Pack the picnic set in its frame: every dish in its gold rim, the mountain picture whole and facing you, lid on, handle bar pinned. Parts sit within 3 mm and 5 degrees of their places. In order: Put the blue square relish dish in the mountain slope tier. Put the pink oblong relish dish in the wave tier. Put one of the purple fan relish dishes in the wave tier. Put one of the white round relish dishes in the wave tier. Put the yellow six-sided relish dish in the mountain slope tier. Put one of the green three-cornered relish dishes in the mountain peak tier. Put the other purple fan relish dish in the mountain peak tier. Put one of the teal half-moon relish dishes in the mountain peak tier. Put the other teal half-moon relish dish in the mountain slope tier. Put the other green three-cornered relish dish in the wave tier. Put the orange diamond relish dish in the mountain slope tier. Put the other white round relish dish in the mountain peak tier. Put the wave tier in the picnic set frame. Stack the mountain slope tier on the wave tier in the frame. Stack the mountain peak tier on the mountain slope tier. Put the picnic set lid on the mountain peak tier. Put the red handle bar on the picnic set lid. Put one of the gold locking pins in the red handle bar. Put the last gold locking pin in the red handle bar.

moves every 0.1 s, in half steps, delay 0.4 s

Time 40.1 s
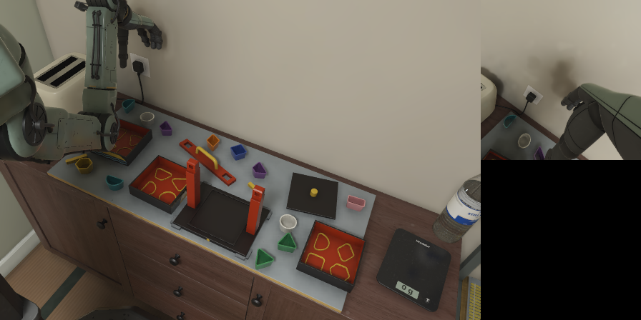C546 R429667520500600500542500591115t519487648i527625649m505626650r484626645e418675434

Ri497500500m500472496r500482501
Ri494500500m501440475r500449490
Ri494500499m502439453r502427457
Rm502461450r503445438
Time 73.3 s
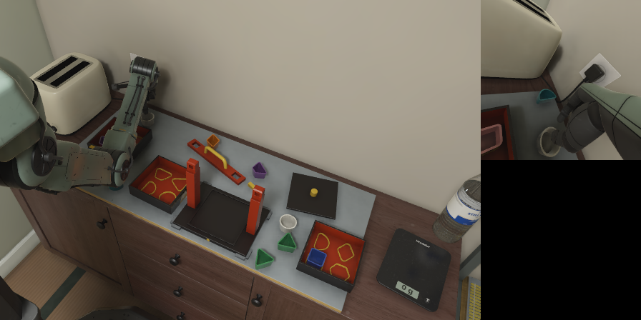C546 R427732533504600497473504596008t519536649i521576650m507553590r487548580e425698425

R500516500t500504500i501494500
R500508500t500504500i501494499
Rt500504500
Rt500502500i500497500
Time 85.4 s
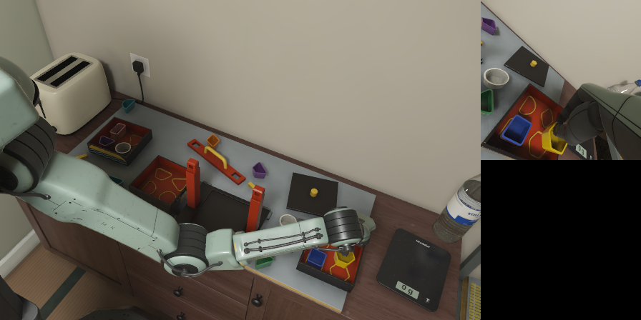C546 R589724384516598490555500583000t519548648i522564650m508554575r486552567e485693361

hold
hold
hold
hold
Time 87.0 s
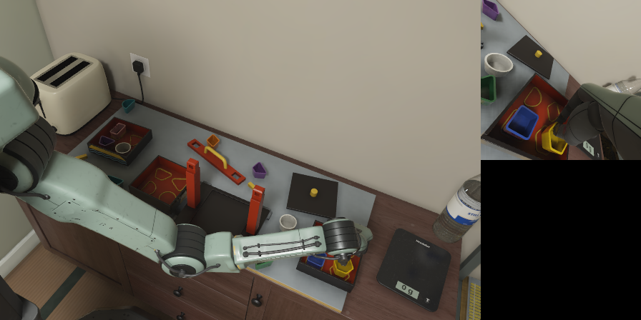C546 R589734384516598487555502583000t519548648i522564650m508554575r486552567e483694362

hold
hold
Rt501506498i501494498
Rt499500500i500499500
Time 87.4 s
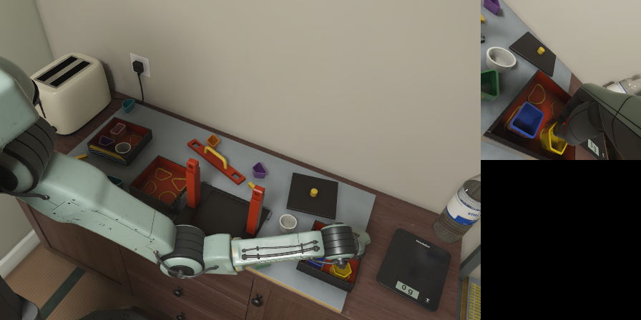C546 R589737384517598487555502583000t519548648i522564650m508554575r486552567e482695362

Rt500499500i500501500
hold
Rt501500500i500501500
Rt501499500i500501500
Rt500495500i499505500m500500501r500500501
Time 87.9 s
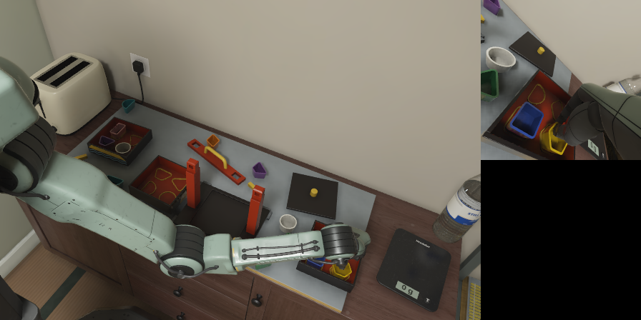C546 R589737384517598487555502583000t519546649i522565651m508554575r486552567e483695362

Rt500490499i498510499m500500502r500498505
Rt500492500i499509500m500499508r500499506
Rm500499505r500499506
Rm500499508r501499506
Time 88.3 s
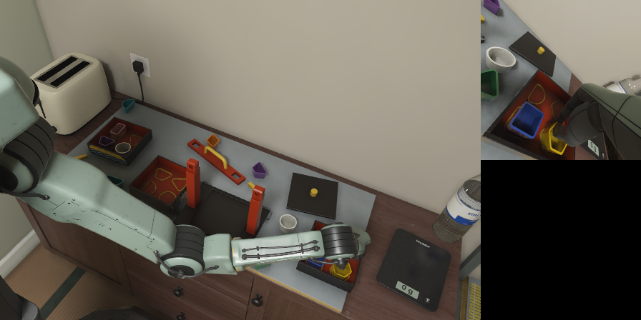C546 R589737384517598487555502583000t519544649i522567650m508554576r486552567e483695362

Rm500500506r501498505
R500488500m500500506r501498504
R500470500r500499503
R487452502502498501500m500500502
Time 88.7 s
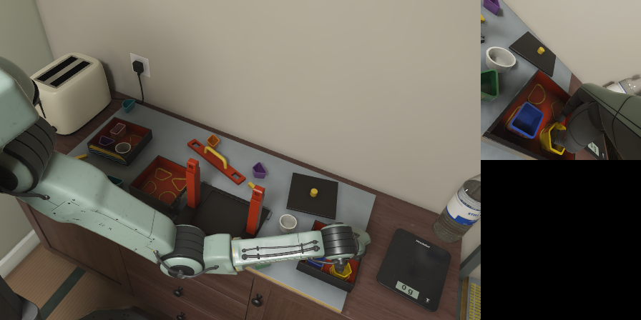C546 R589737384517598487555502583009t519536649i521576650m508553583r486550575e483695362

R466444508508494502500
R439454514514492503500m500500501
R418476520519488506500
R404492524523486508500
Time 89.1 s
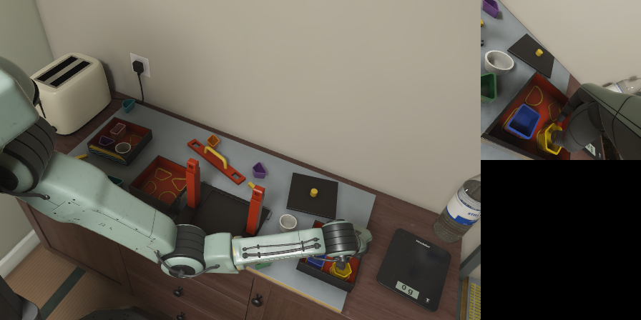C546 R588731384517598487555501584009t519536649i521576650m508552589r487548580e483695362

R402500523525484509500
R404508524525484509500
R408518524522484510500
R427530519516486509500
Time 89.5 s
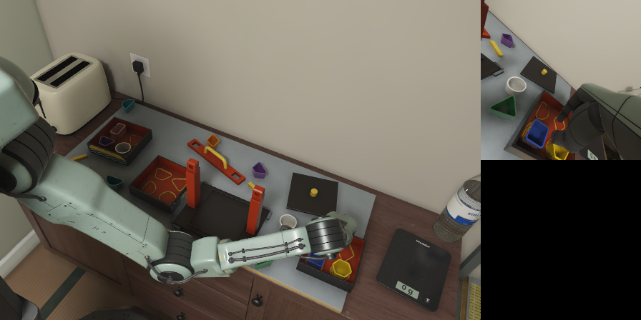C546 R574724388515599500549493587009t519536649i521576650m508552589r487548580e477699361

R460540510510492506500
R486536504
R497518501
hold
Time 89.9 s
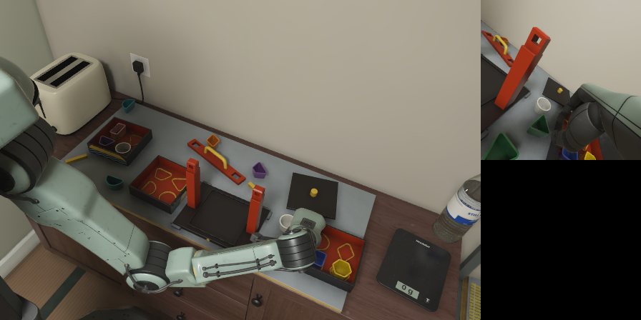C546 R553728394508598518539480590009t519536649i521576650m508552589r487548580e461709359

hold
R500514500t500503500i500496500
R502528501t500505500i500494500
R500530500t500505500
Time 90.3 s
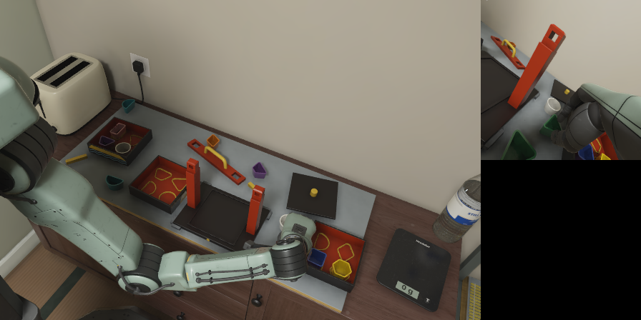C546 R551732395506598520538479590009t519536649i521576650m508552589r487548580e459711359

R500524500t500505500i501494500
R500516500t500504500i501494500
Rt500504500i501494500
R499502502t500504500i501494500
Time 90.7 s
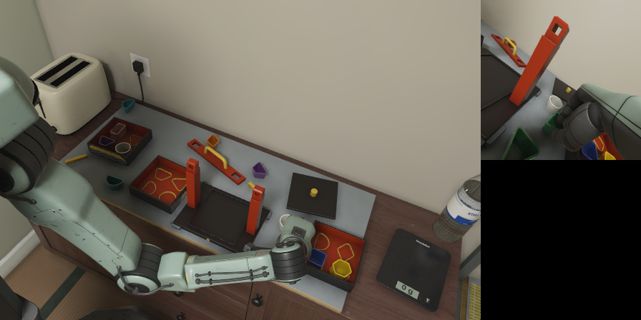C546 R551737395506598520538479590002t519540649i521571650m508552589r487548580e458711359

Rt500504500
Rt500502499i500497499
Rt501506498i501492497m500500498r500500498
R500498500t501510496i502488495m500500496r500500496
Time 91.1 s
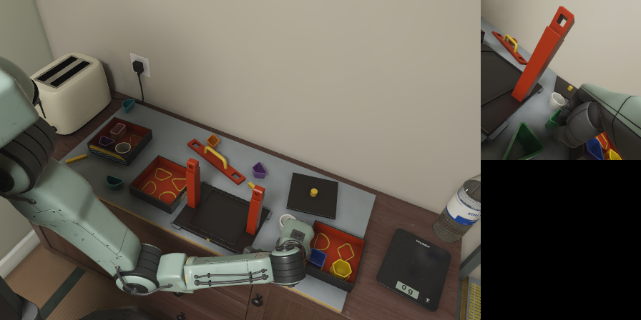C546 R551739395506598520538479590000t520545649i522565651m508552589r487548580e458711359

R500482500t501513495i502487495
R500462504m500500496r500500496
R500442528t501512496m500500496r500500497
R499430555m500500496r500500497
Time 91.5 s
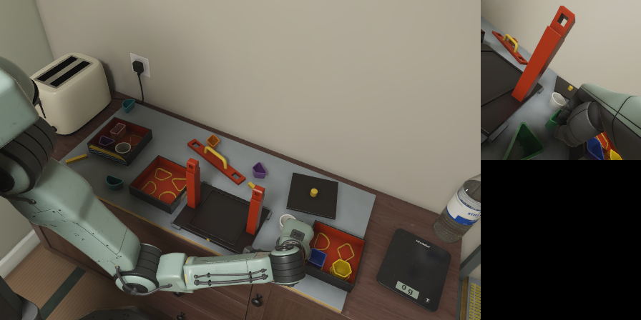C546 R551739395506598520538479590000t520546648i522563650m508553587r487548578e457711359

R496430573m500500496r500501497
R490436584499502502500
R481444588499506502500m500500496r500501497
R471450589500508500500
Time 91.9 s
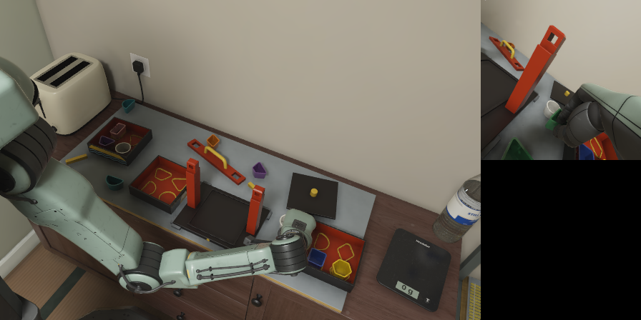C546 R551728401506598520538479590000t519546648i522563650m508553582r487548574e460710361

R455458585500510500500m500501497r500501497
R439468580500514500500
R427478573503518499500
R417484566503520499500t502512497r500501499
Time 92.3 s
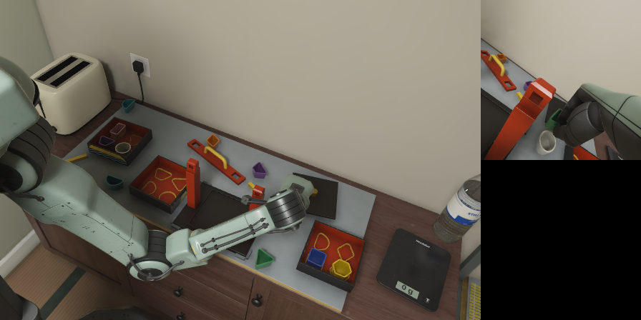C546 R547715420506598519542480589000t519546648i522563650m508553578r487550570e462709369

R410488557500522500500
R405494550500524500500
R403498546500524500500
R403500542500522500500
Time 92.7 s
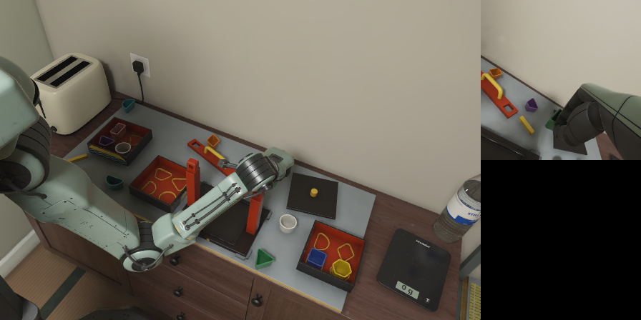C546 R531709436509598518553480582000t519546648i522563650m508554576r487551568e451713375

R406502537500522500500
R409506531500522500500
R414508527500522500500
R417510522500522500500
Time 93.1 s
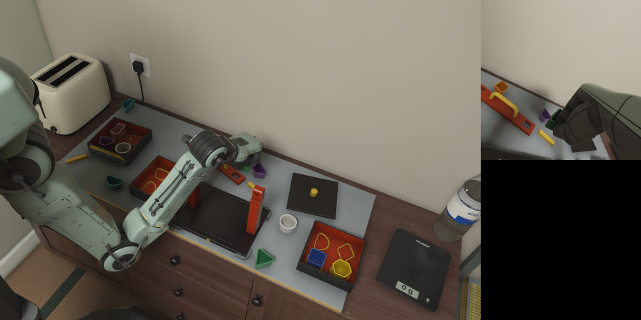C546 R510709447513598516567480571000t519547649i522563650m508554576r487551568e436717376

R418514516500522500500
R418520507500522500500
R419524501502520501500
R418536491502522501500
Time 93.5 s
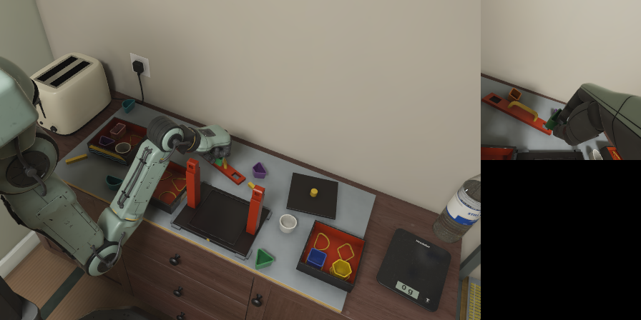C546 R491710453516598513578479558000t519547649i522563650m508554576r487551568e424719373

R419550480499524502500
R440554480499518502500
R470552488499510502500
R491536495
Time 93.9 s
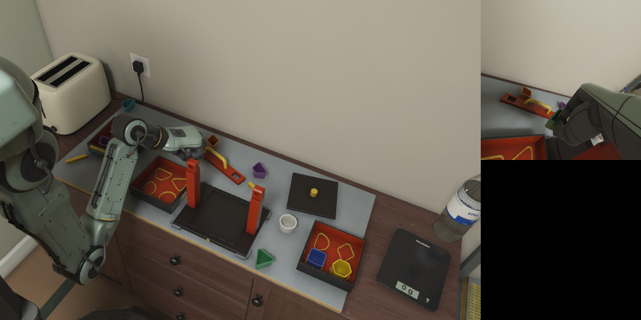C546 R473716453519598512587478544000t519547649i522563650m508554576r487551568e416721365

R498516499
hold
hold
R503514499503498499500
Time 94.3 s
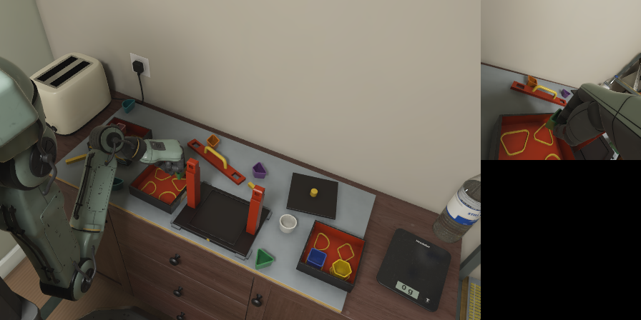C546 R465726449519598509591478536000t519547649i522563650m508554576r487551567e414720356

R503532499503496499500
R503540499501498498500
R501540498
R500530500
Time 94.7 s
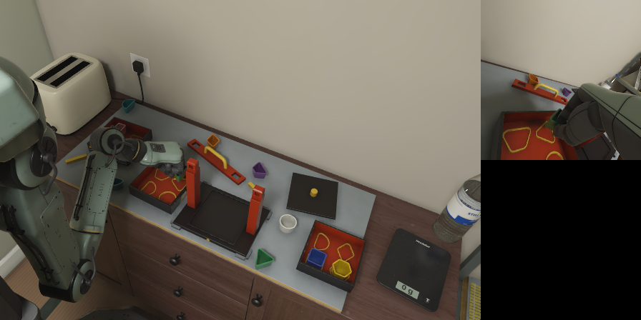C546 R465728450519598510591478536000t519547649i522563650m508554576r487551567e414720355

R500520500
hold
hold
hold
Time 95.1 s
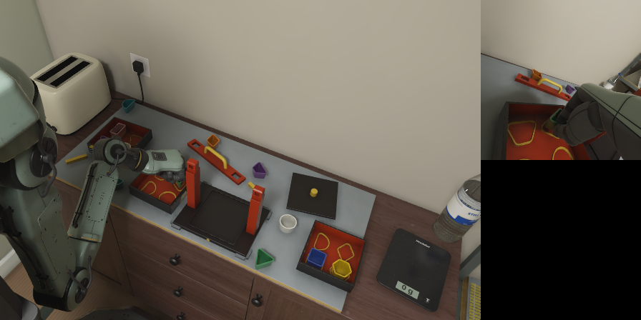C546 R465736449520597511590478537000t519547649i522563650m508554576r487551567e413720350

Rt501506498i501494498
R500500500t501500500i500499500
Rt500499500i500501500
hold
Rt500499500i500501500
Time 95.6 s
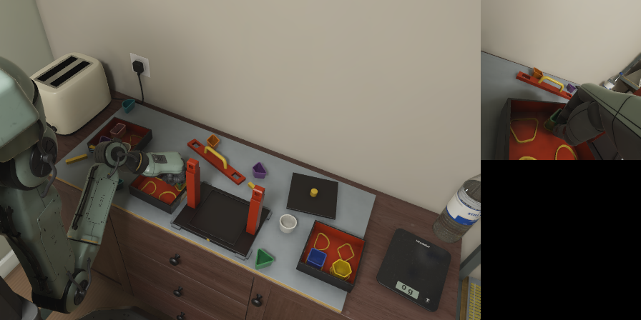C546 R465737449520597511590478537000t519547649i522563650m508554576r487551567e413720350

Rt500499500i500501500
Rt500495500i499505500m500500501r500500501
Rt500494500i499507500m500499506r500498506
Rt500496500i499506500m500499505r500499506
Rt500499500m500499509r500499506
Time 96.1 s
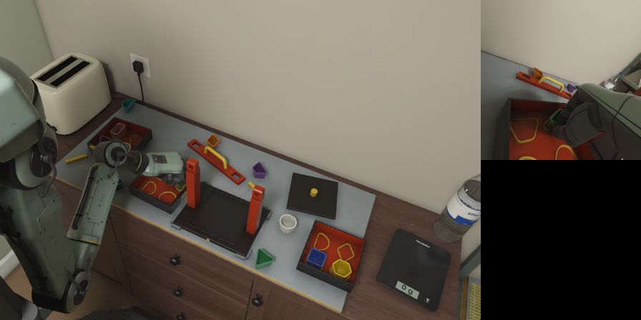C546 R465737449520597511590478537000t519544649i522566651m508554576r487551567e413720350

Rr500499506
Rm500500506r500499505
Rr500499504
Rm500500502
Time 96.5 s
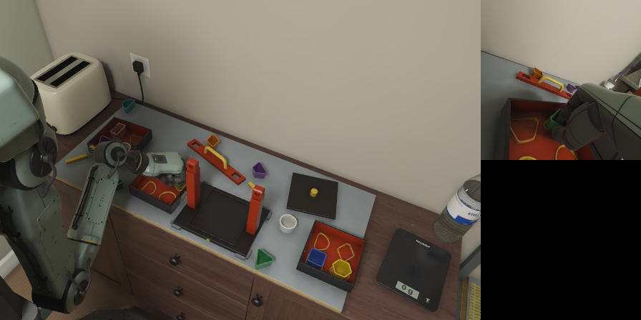C546 R465737449520597511590478537003t519540649i521572650m508552583r487550574e413720350

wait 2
R500478500t501497500i500503500
R503456502t500497500
R523446513495504497500t500497500
R545448525488508493500
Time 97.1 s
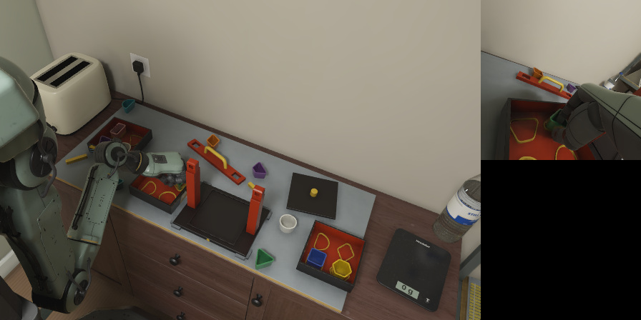C546 R465737449520597511590478537003t519540649i521572650m508552589r487548579e413720350

R572462536485510489500
R589482538484510488500
R598492534484510491500
R600496531486510492500
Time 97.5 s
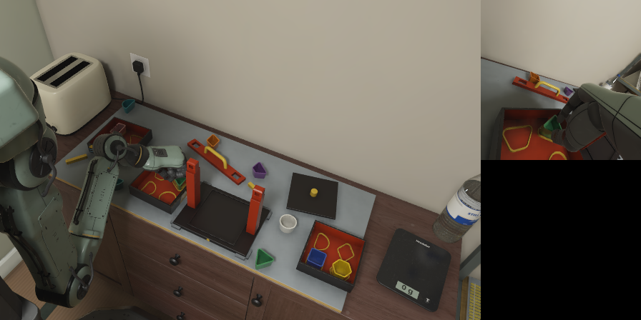C546 R469728451522597508591477536007t519537649i521575650m508552589r487548579e415721361

R602502527488510493500
R602504527489508491500
R603504526489508491500
R601508525488508493500
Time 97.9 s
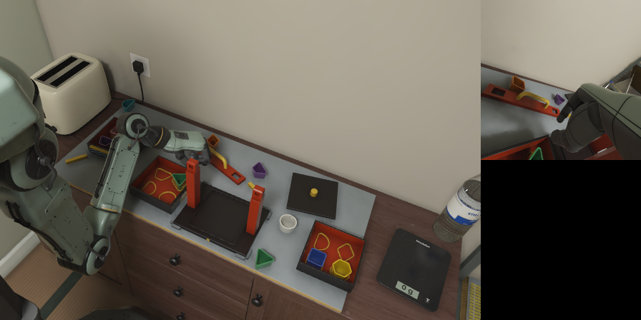C546 R488724458528596494592475532008t519536649i521575650m508552589r487548579e422719380

R599516524490508494500
R593524522491506492500
R560534515494504494500
R526540508
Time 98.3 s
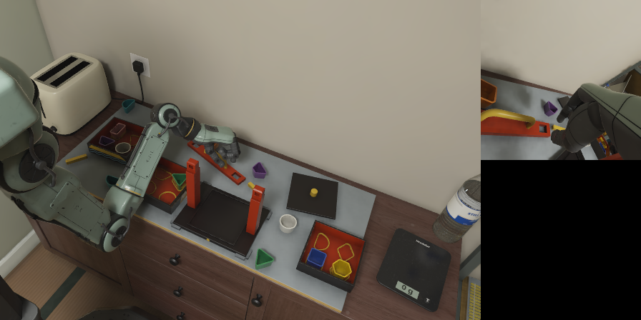C546 R511724463531593483593474528008t519536649i521575650m508552589r487548579e432714393

R506528501
hold
R500502500
hold
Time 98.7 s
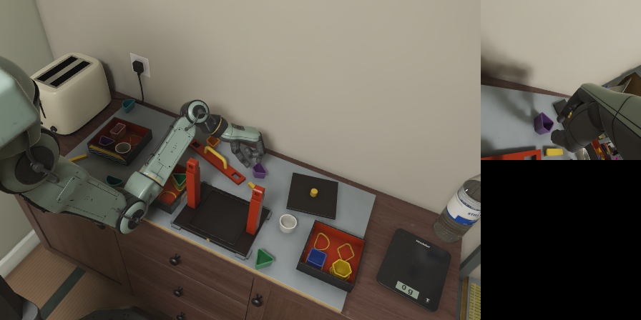C546 R527730467533591475593473525008t519536649i521575650m508552589r487548579e438710399

hold
hold
R500514500t500505500i500496500
R502528501t500506500i500494500
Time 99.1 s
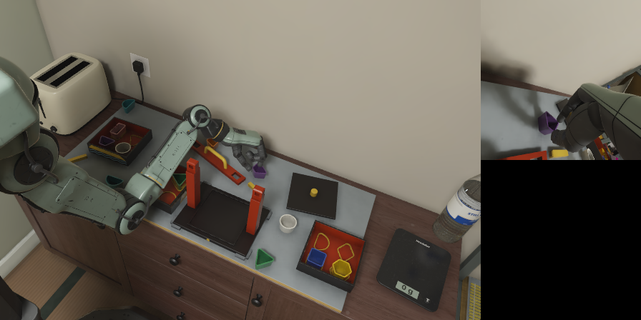C546 R528732467534591476593472525008t519536649i521575650m508552589r487548579e438711399

R501530498498500499500t500506500i500494500
R500524500t500505500i501494500
R500514500t500505500i501494500
R500508500t500505500i501494500
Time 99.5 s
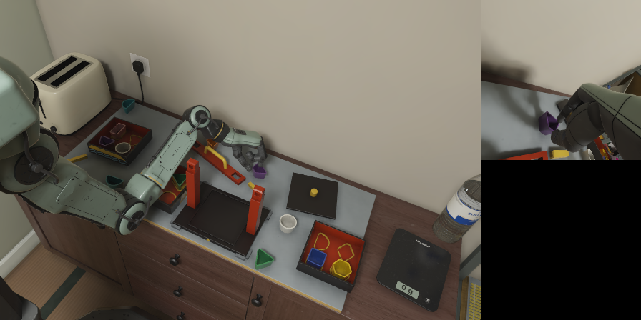C546 R528734467534591476593472525005t519539649i521573651m508552589r487548579e438711398

Rt500505500
Rt500502499i500496499
Rt501506498i501491497m500500499r500500499
Rt501511496i502486495m500500496r500500496
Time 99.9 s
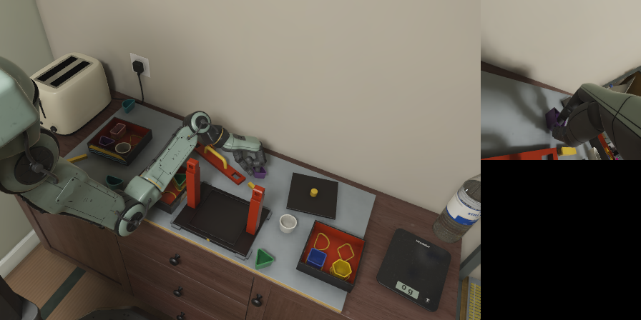C546 R528739467534591475593472526000t519545649i522566651m508552589r487548579e437711398

R500496500t502513495i503486495
R498482499t502514495i502487495m500500496r500500496
R494466499500498500500m500500496r500500497
R467452493500492500500m500500496r500500497
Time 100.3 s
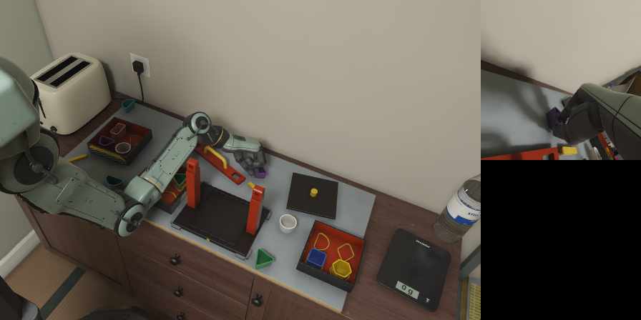C546 R528739467534591475593472526000t519546649i522564651m508552589r487548579e437711398

R437446485500484500500t502513496m500500496r500501497
R412452481500480500500
R402464479500478500500m500500496r500501497
R399472480499476502500
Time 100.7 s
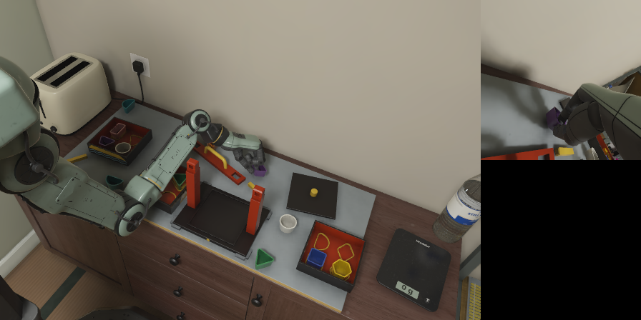C546 R527734467535591476592472527000t519547648i522563650m508552583r487548574e436712397

R396478481499474502500m500501497r500501497
R395482482499474502500
R395486482499474502500
R393488486499474502500m500501499r500501499
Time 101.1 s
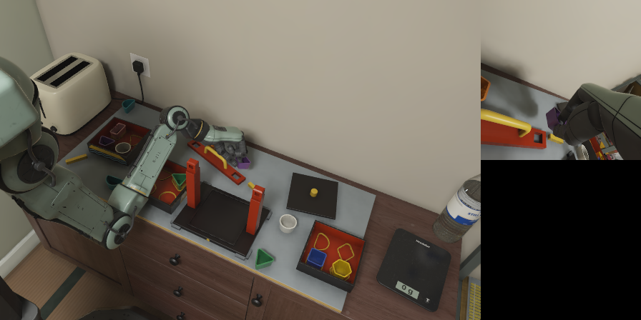C546 R508724463538591482587471541000t519547648i522563650m508552578r487550570e426717385

R393492486499474502500
R395496487499474502500
R394500489499474502500
R394506489499474502500
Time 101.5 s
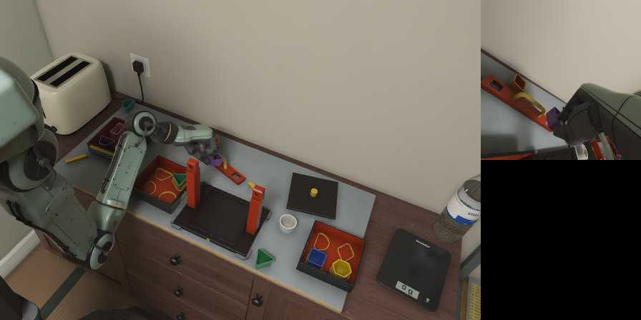C546 R485720460541591490577472557000t519547648i522563650m508553576r487551568e418720372

R403516489499474502500
R435532493499482502500
R471540498
R491530500501498503500
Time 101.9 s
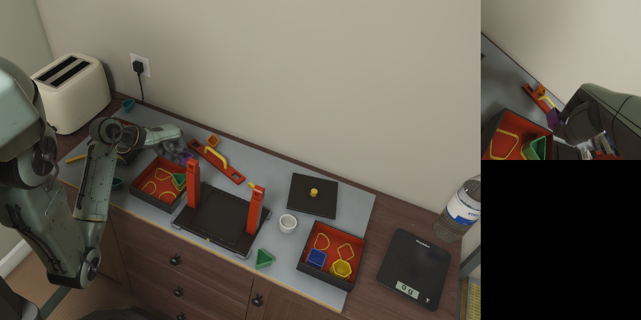C546 R462719457543590498564472572000t519547648i522563650m508554576r487551567e415721360

hold
hold
hold
hold
